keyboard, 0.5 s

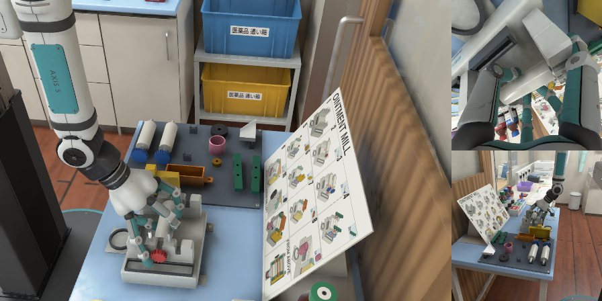R -100 699 561, 57 82 -3, 82 -58 -7, 38, tips 0 -29 147, 90 -27 145, 15 21 146, -15 21 145, -91 -27 145. Base. Camera 776, 2 66 75, 100 -4 0

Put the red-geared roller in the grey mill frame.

> a26 r62 w33 j2 z12 thumb 0 -5 0 index 20 -8 -13 middle 3 4 0 ring -4 5 1 little -19 -7 -12
